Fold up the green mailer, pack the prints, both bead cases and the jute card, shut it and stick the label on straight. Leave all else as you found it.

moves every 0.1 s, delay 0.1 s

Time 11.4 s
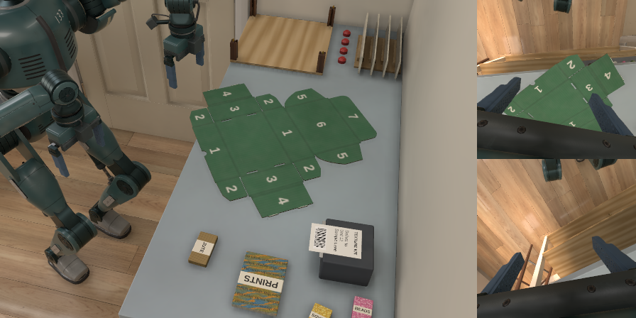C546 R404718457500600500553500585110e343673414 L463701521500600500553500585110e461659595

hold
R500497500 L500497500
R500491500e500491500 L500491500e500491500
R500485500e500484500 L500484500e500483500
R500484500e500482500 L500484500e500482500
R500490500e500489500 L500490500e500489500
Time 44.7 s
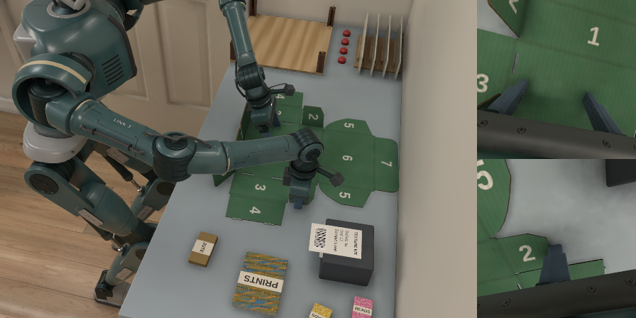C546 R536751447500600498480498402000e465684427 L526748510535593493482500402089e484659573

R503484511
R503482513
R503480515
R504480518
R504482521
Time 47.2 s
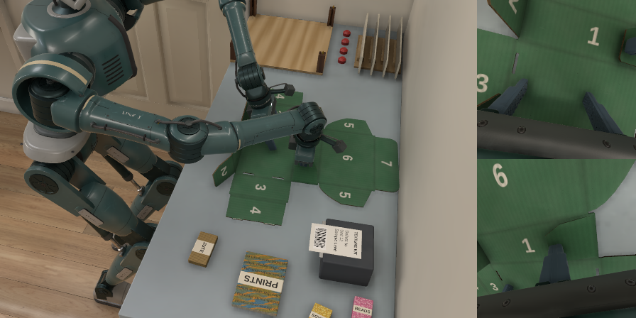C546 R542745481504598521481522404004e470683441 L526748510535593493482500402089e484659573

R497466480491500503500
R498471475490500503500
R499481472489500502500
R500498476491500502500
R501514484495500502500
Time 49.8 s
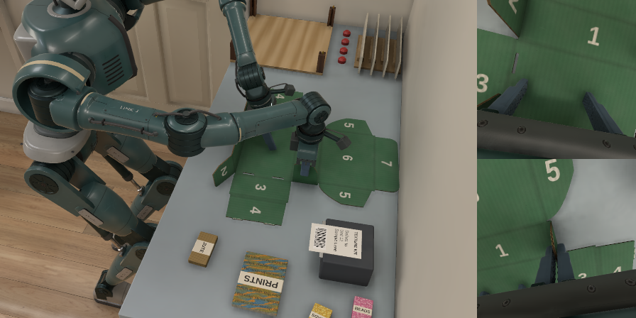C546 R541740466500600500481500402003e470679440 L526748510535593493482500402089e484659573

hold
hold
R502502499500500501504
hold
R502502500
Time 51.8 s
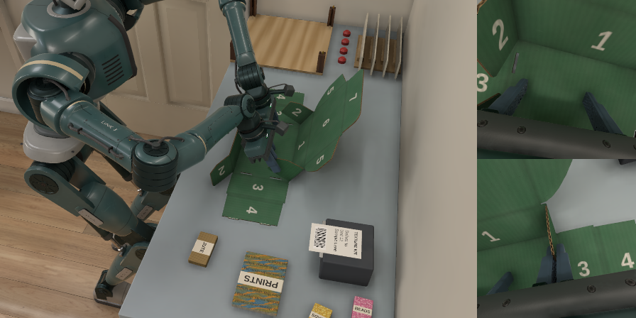C546 R522741470550586489480500402003e456678413 L525748509535593493480500402089e484659573

R496531503501499502500
R500531502
R502524501
hold
hold
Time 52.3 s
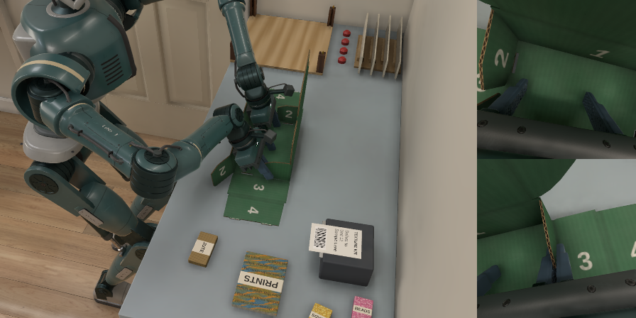C546 R519749471551585489480500402003e456682413 L525748509536593493481500402089e484659573

L502505501501499501460
L502494501500500500460
L500477502500500499460e495480506
L498461504500500499460
L497458508501500500460
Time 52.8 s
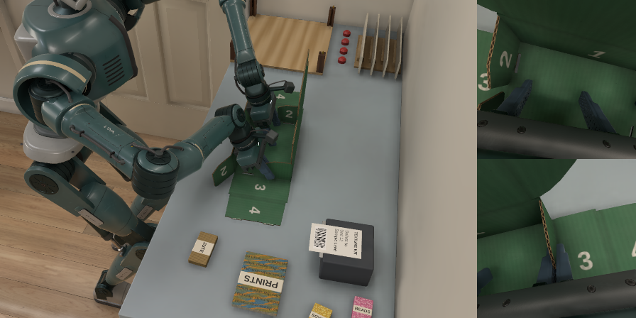C546 R520749471551586490480500402002e456682413 L525741510537593493481500402067e483652576

L497462513501500501460
R501513499 L501473526501500503460
L506486540501500505460
L510495551501500507465
L511500556501500507500e491503542
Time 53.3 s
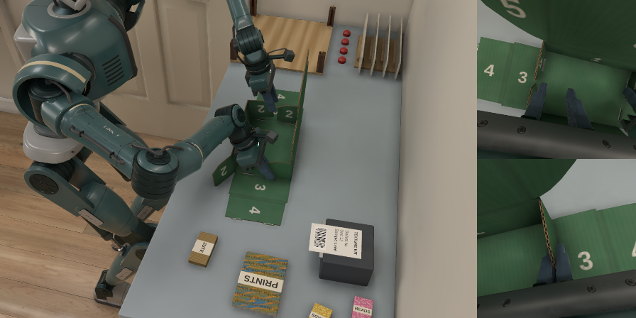C546 R520749471551585490480500402002e456682413 L525725524533594494481500402022e478646593

L512505557502501507500e490506538
L514510555502501507500e491511534
L517518552502500507500e494516528
L519524550502500506500e497524524
L519527549501500506500e498529521
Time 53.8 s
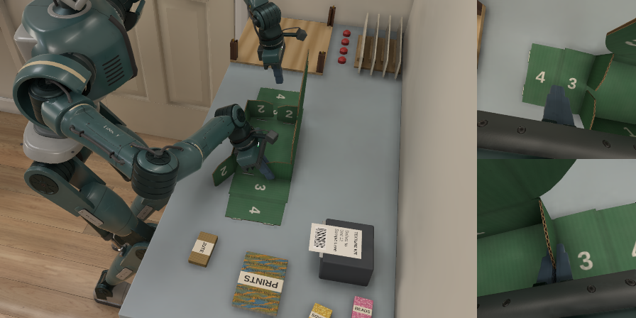C546 R520749471551585490480500402002e456682413 L532730554520598496480500402000e474653610

L518526546501500506500
L512517528
L505507509
hold
hold
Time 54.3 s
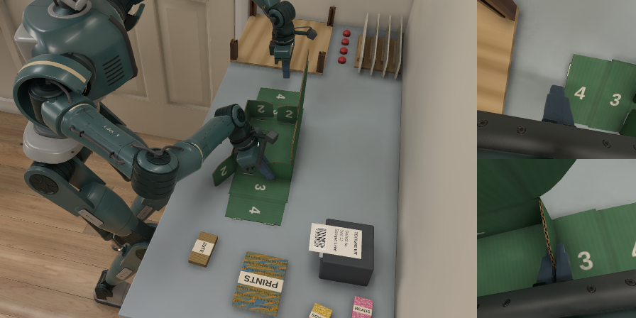C546 R520749471551585490480500402002e456682413 L537738570514599497480500402000e474660615

hold
hold
L503502499
hold
L502502499
hold
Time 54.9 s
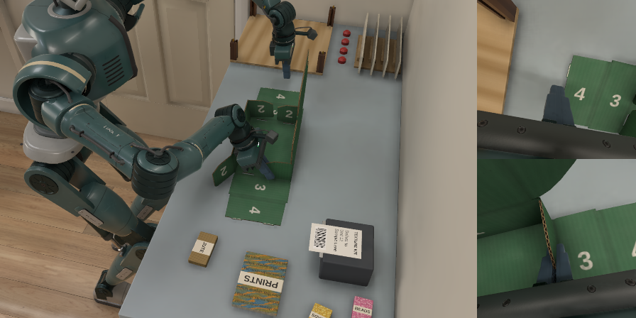C546 R520749471551585490480500402002e456682413 L537739570515599497480500402000e474660614

hold
L500517498500499501500
L499532497500499502500
L500531498
L501520499
L501510498
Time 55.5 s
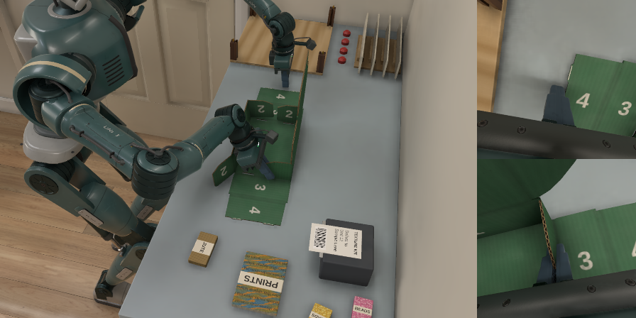C546 R520749471551585490480500402002e456682413 L537749569513599497481500402000e476665612

L500506496
L499506491
L497506486
L497506486
L498506490
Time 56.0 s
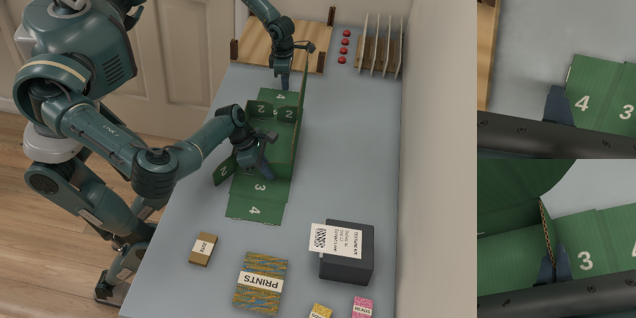C546 R520749471551585490480500402002e456682413 L537749567514599499481501402000e477665611

hold
hold
L499499491
L499493491
L499485490
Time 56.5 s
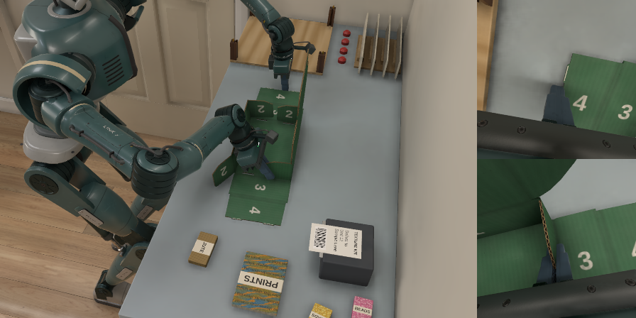C546 R520749471551586490480500402002e456682413 L536749567513599499481502402000e477664611

L499481489
L499479486
L498478483
L498479479496501501500
L497482477494501501500
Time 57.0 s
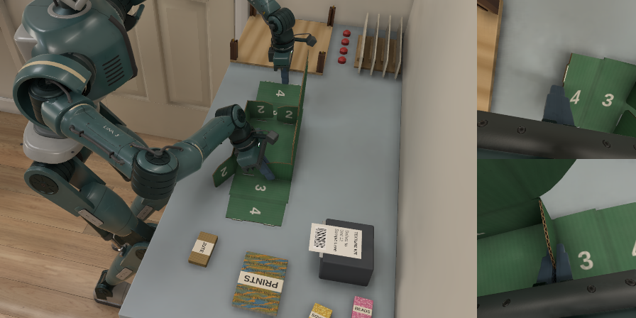C546 R520749471551585489480500402002e456682413 L535737562513599498481501402000e476659610

L496487473492501501500
L496491471491501502500e502499496
L496497470490501503500e503502495
L496502470490501502500e503505496
L495507472491502502500e504507495
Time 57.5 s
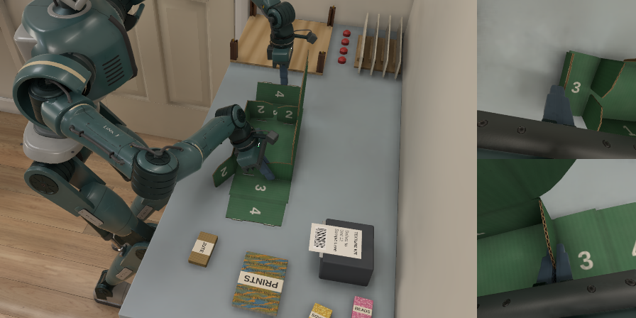C546 R520749471551585490480500402002e456682413 L533732549510598483480486403000e477659608

L496508475492502502500
L498507484
L500502496498500501500
L503493510
L506487523498500500500
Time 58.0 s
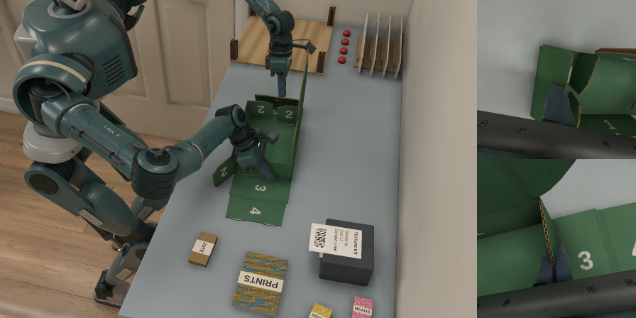C546 R520749471551585490480500402002e456682413 L531733541508596474478476405000e477661608

L509489532494501501500
L510496537490501502500
L510509538489501503500
L508520533491501503500
L504529516493501502500
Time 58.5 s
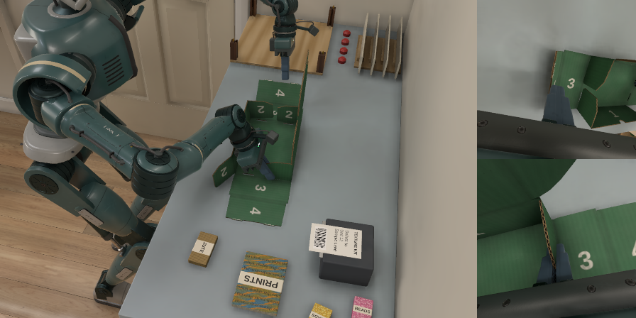C546 R520749471551585490480500402002e456682413 L535732559505592461477463410000e471668621

L501533498494501501500
L499529486
L498522480
L497516478500500500500
L497512480
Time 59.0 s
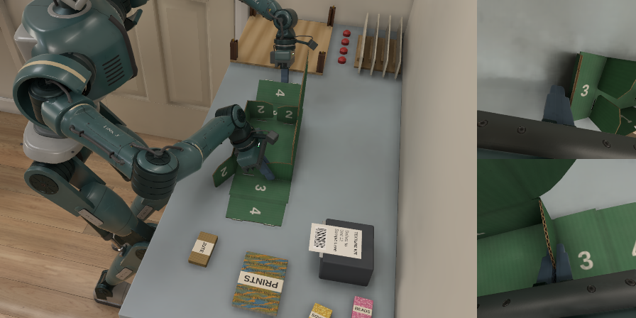C546 R520749471551585490480500402002e456682413 L535746556504589455477457413000e473675618

L498504483
L499498487
Re501504502 L500491491501500499500e502489496
L500487491503500498500
L500484490506499495500
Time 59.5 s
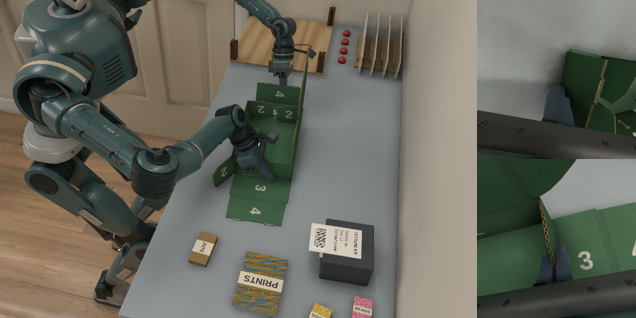C546 R520749471551585489480500402002e456681413 L533745550505590456477458412000e474672616

L500483488508498492500
L499481485510497490500
L499481483511497489500
L498482479511497488500
L498484476510497488500
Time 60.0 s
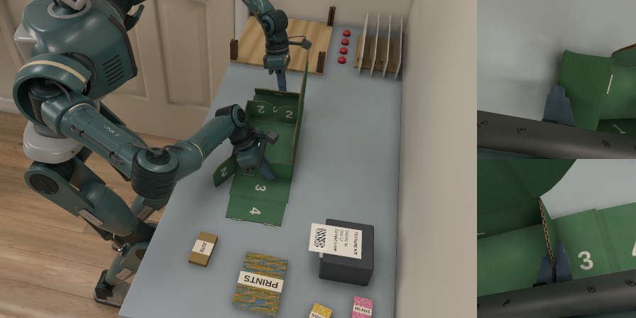C546 R520749471551585489480500402002e456681413 L532734543522594474476479405000e475658610

L498487474509496489500
L498490473508496489500
L498494473506497490500
L499497475505497491500
L501500485
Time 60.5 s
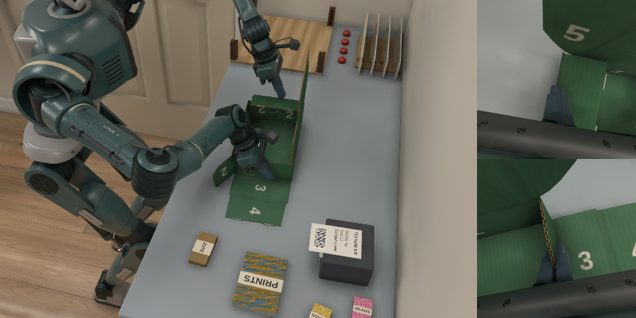C546 R520749471551585489480500402002e456681413 L530728530541590489479498402000e478648595

L502501494501499498500
hold
hold
R500513501501499503490 L502502500500500500540
R501510500501499504500 L502503498500500500540
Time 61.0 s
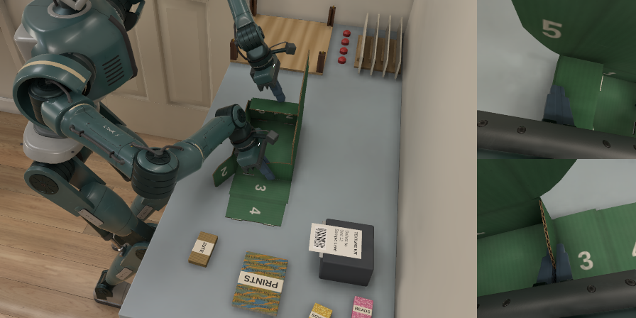C546 R520749471551585489480500402002e456681413 L530727527545589492481500402000e479647594

R501507500501499505500 L502504497500500499540
R502503500501499506500 L502504495499500499535
R502501500501500505500 L501505496499500499500
R502501500501500503500 L501507496
L500510496500500499500
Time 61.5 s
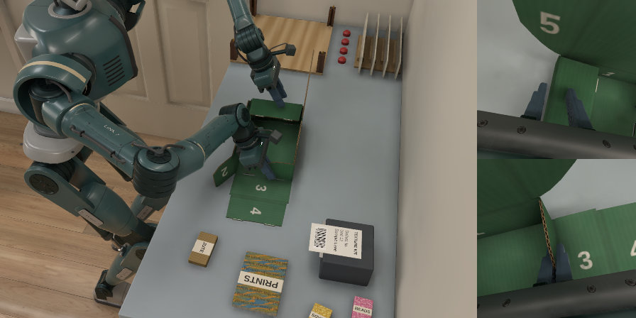C546 R521748471546588490479500402002e457681414 L531728526546588491481500402040e479648593

L500515496
L501520497
L501524498
L502524500e506520500
L502524502e505520502
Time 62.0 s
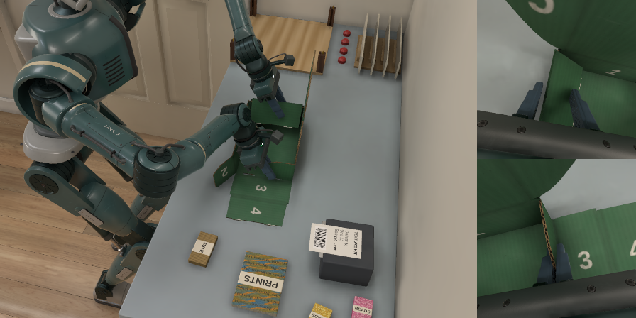C546 R521748471546588490480500402002e457680414 L531737524547588491481500402044e482655590

L502521503
L501514501
hold
hold
L501502502500500500460
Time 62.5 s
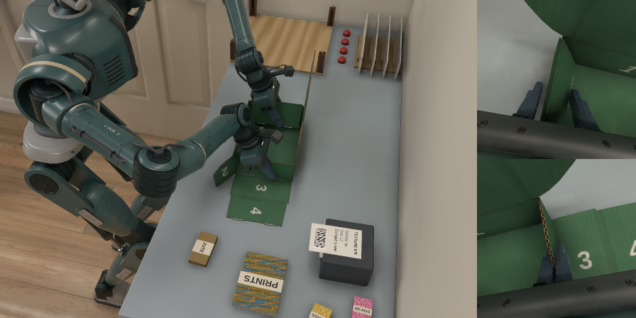C546 R521748471546588490480500402002e457681414 L531744524547588491481500402044e483659590

L501502503500500500460
L502502505500500499460
L502502506501499499466
L502502504
L501501502
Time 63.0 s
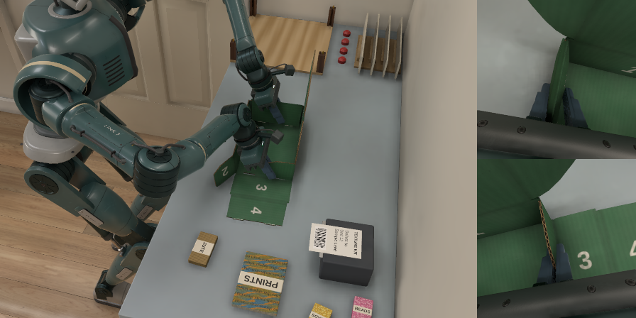C546 R521748471546588490480500402002e457681414 L532744526546588491482500402015e483659591

hold
L501501500500500499500
hold
hold
R500502500500500501514 L501505500500500499507
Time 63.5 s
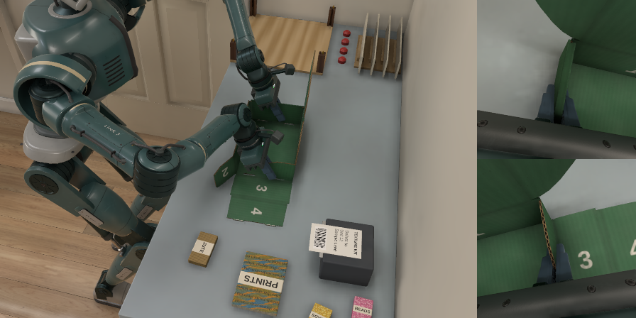C546 R521748471546588490480500402002e457681414 L532744527546588491481500402008e482659592

R501501500 L501509500
R502500500 L501514501
R502497500 L501518501
R498489501501500503500 L500522501500500500507
R494479501502499508500e499484498 L500525502e503518500
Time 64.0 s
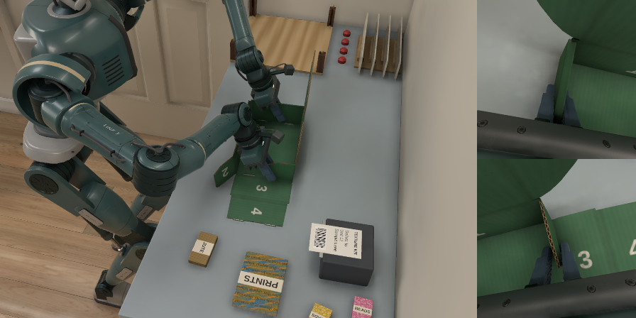C546 R520747471545589490480500402016e457679414 L532745527547588491481500402009e483660592

R490467502503499512500 L501524502e503521502
R484461503503499516500 L501523502e502520504
R468469504504499518500
R452481505504499518500
R441490504503500518500
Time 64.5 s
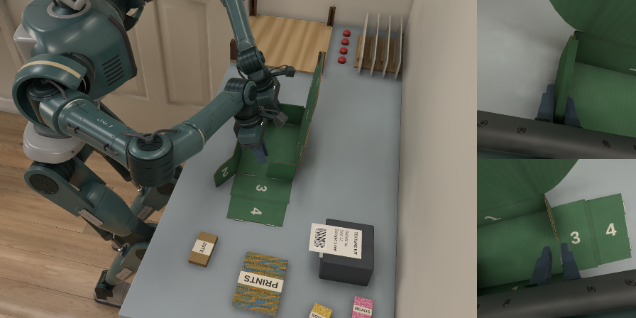C546 R508730472522598496481501402016e454670411 L531746527545589491481500402009e483663593

R438498505503500517500
R450514507502500513500
R466530508501500507500
R484543505e502515501
R496546501
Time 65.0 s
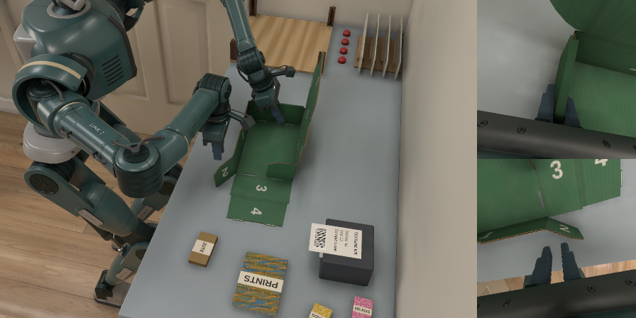C546 R482736475501600500481500402016e451675407 L531746527545589491482500402009e483663593

R501531500500500501500
hold
hold
hold
R502501500
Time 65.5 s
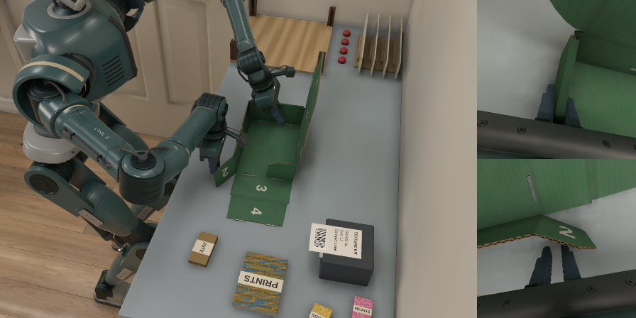C546 R481746475500600500481500402016e452678407 L531746527545589492482500402009e483663593

hold
L502522501
L502524502
L502525502
hold
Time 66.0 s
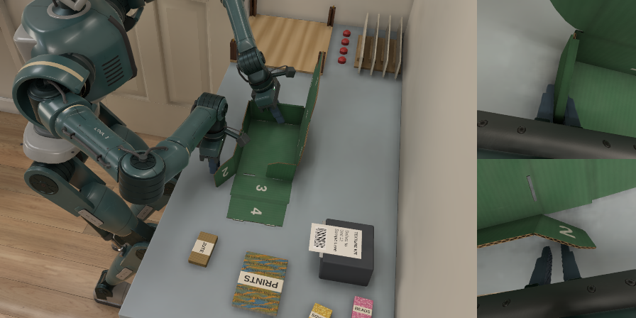C546 R481746475500600500481500402016e452678407 L531746527544589492482500402009e483663593

hold
R511502484500500501484 L502520501500500496490
R520503470 L502515501501500496500
R530502470 L502510500502500496500
R536501481 L502506500502499495500
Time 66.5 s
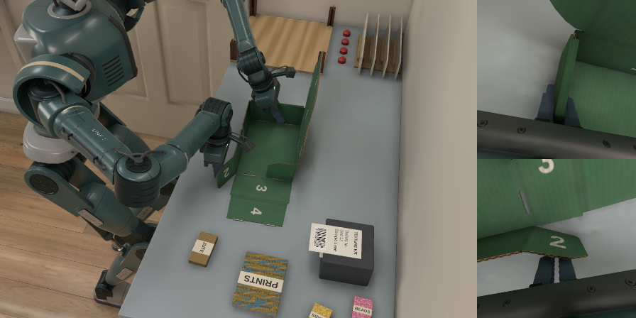C546 R487747467500600500481500402000e448678404 L531746527544589492482501402009e483663593

R540501496 L502505500
R539501510501500499500
R532500525504500499500
R522500536507500498500
R507501540510500498500
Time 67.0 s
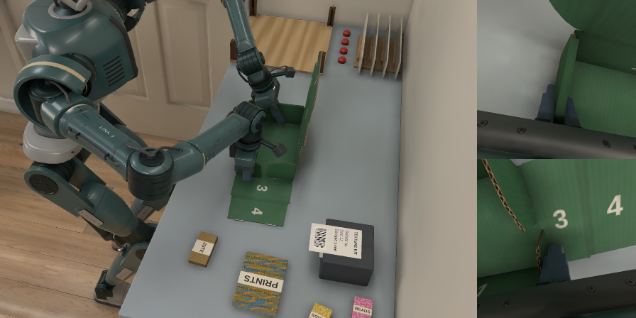C546 R506747472500600504481504402000e457680414 L531746527545589493482501402009e483663593

R495501538512501497500
R488501529510501497500
R486501518507500499500e496501495
R491501509
R497500502501500500500
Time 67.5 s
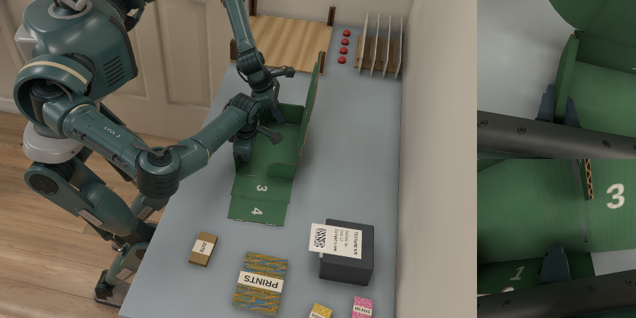C546 R502747487504598520481520404000e457682414 L531746527545589492481501402009e483663593

R504492496498500501500
R511481488496500501500
R513472481494500502500
R511468475492500502500
R509469467491500501500
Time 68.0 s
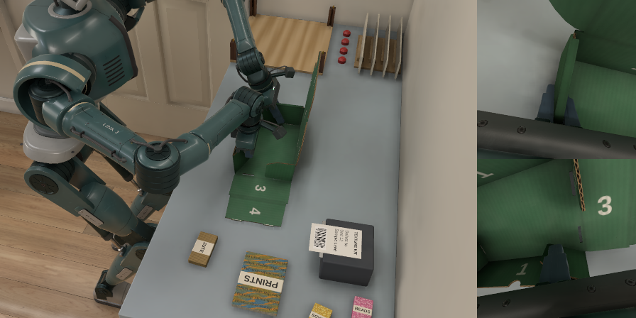C546 R506738481503599513481513403000e458675415 L531746527545589492481501402009e483663593

R507475457491500499500
R505487446492500497500
R502500439493500495500
R500513437496500495500
R500522439498500496500
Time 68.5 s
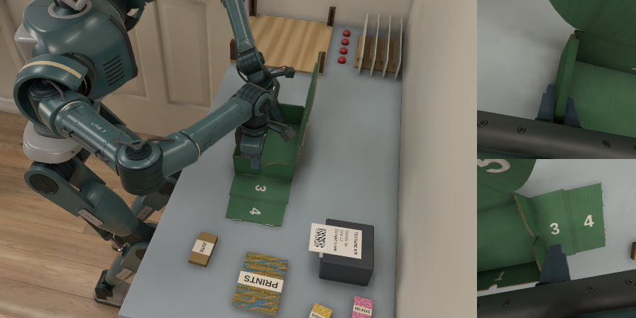C546 R509730454508600499481500402000e446672403 L531746527545589492481501402009e483663593

R499526440499500496500e469507477
R499524445499500496500
R499515465
R500506488
hold
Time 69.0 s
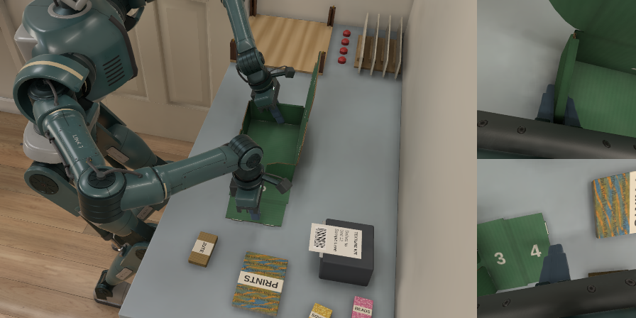C546 R508740429514599498481500402000e435675394 L531746527545589492481501402009e483663593

hold
hold
R501501500
R501510501
R500526503500501500500
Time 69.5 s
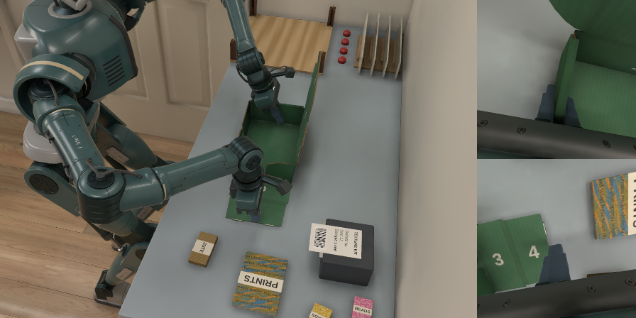C546 R508741429514599497481500402000e435676395 L531746527545589492481501402009e483663593

R500532503
R500525502
R501514501
R501506502
R502507506
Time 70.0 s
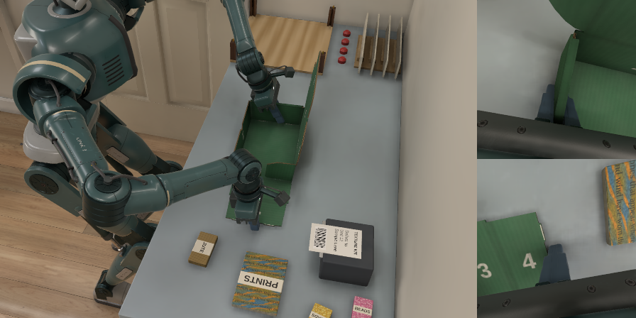C546 R508750430514599497480500402000e436679395 L531746527545589492481501402009e483663593

R503507512
R504507515
hold
R502507510
hold
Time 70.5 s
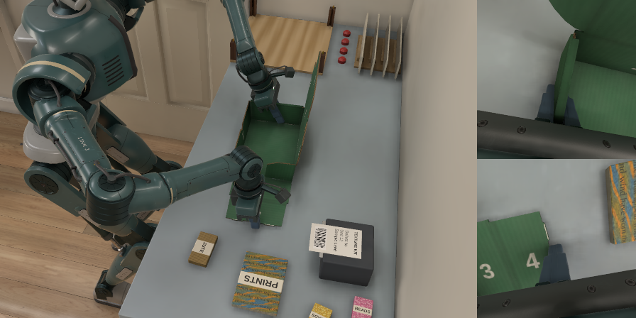C546 R508750432513599495479498402000e438679396 L531746527545589492481501402009e483663593

hold
R502500510
R502493510
R503486511
R502480512
R503478515
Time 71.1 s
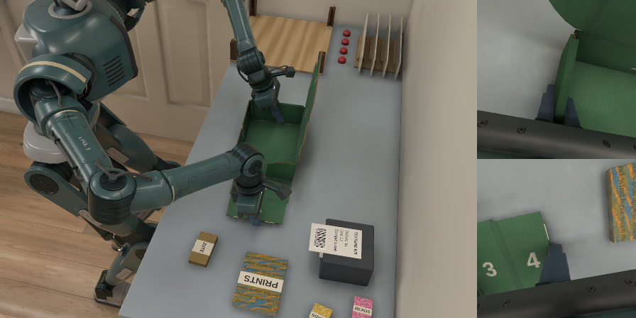C546 R509747433513599495479498402000e438678397 L531746527545589492481501402009e483663593

R503478517
R504479520504499499500
R504481523506499499500
R505486527508499499500e506495503
R506491528510498498500e505498503
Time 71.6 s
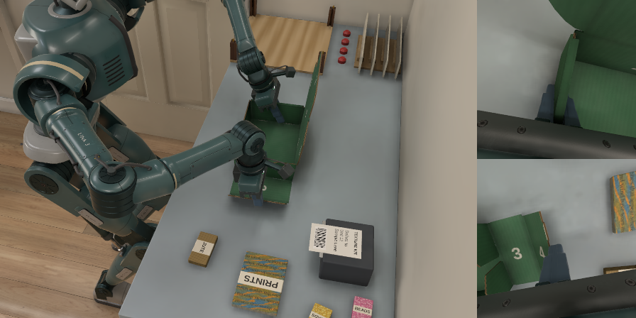C546 R510736440514599499480502402000e440675398 L531746527544589492481501402009e483663593

R507496529510498498500e506502504
R507501528510499498500e507504505
R506506528509499498500
R506508524508499499500
R504506515505499499500
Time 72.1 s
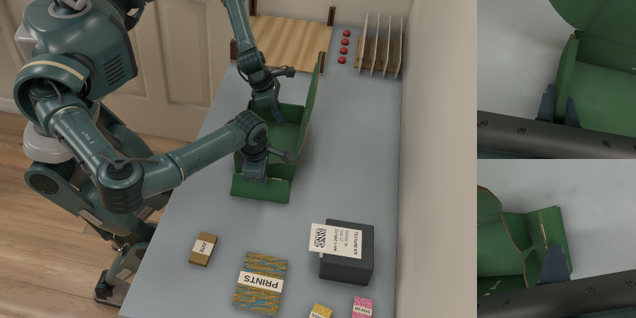C546 R513734455518597516483519403000e443675400 L531746527545589492481501402009e483663593

R502501504503500499500
R499493490
R496487477501500500500
R494489467505499499500
R492495462510498498500
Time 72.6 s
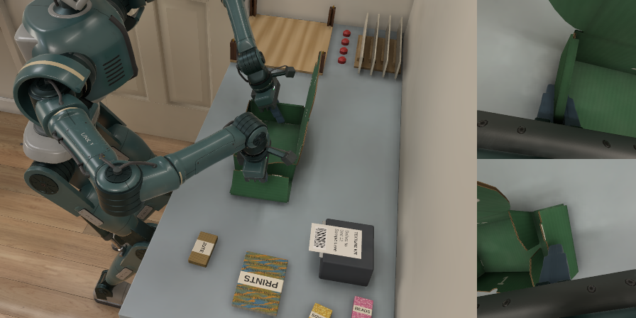C546 R513732452518596522484525405000e438676396 L531746527545589492481501402009e483663593

R493507461511499498500
R494518467509499498500
R497528483507499498500
R501532500506499499500
R504529513
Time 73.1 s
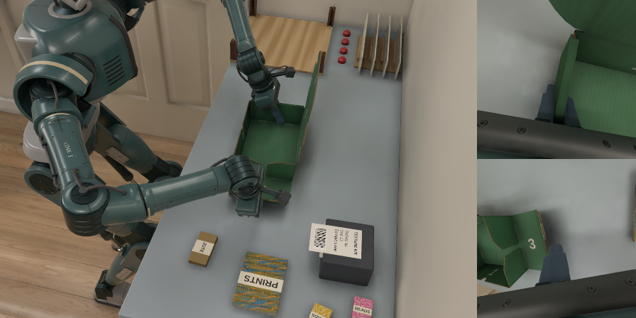C546 R509740437521590538487541410000e428682391 L531746527545589492481501402009e483663593

R506522519501500500500
R506515520
R505511520e511502506
R505504516e510498505
R505497512
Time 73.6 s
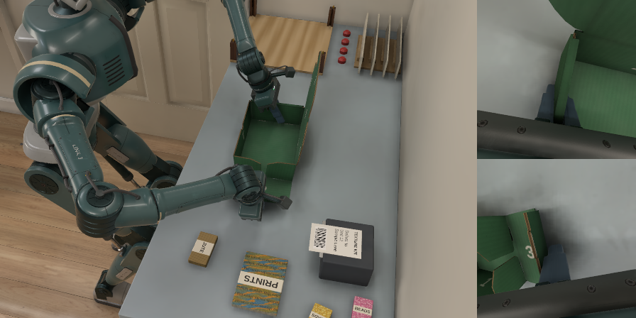C546 R512749447521589540488543411000e434684394 L531746527545589492481501402009e483663593

R503491509499500500500
R502486510497500499500
R502483510493501497500
R502483512489501496500 L502506499
R503482515487502495500
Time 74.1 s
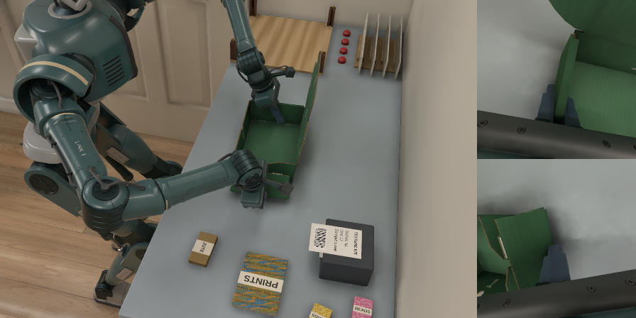C546 R513742451524592532487536407000e436680395 L531746527545589492481501402009e483663593

R504481518486503494500
R505481521486503494500
R506484524486504494500
R507487526488504493500
R507490526489503493500
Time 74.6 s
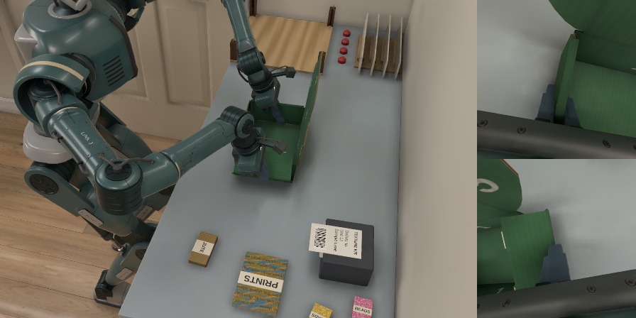C546 R515732461536593506484512402000e446674402 L531746527544589493482501402009e483663593

R507494525490503494500
R508497523492504495500
R506499515495503496500
hold
hold
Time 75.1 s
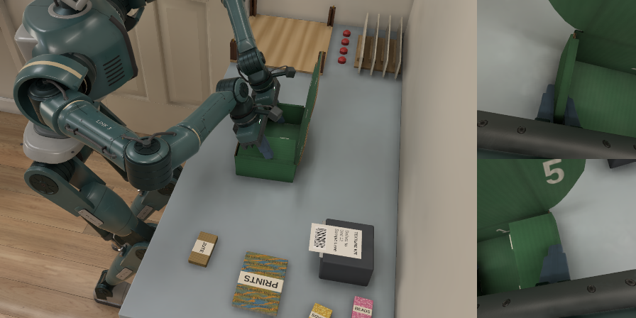C546 R518729471545589490479500402000e455672412 L531746527544589493482501402009e483663593

hold
R502502501500499500540
R502503502500499499540
R502504503500500499540
R502505503500500499533
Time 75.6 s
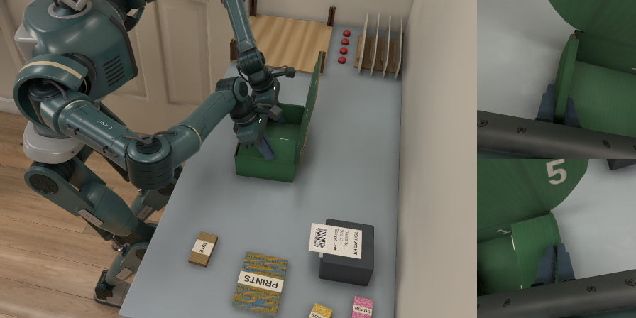C546 R518729472546588491480500402015e456672412 L531746527544589493482501402009e483663593

R503507503500500499500
R503510503500500499500
R503516503
R502521502e504506505
R502523501
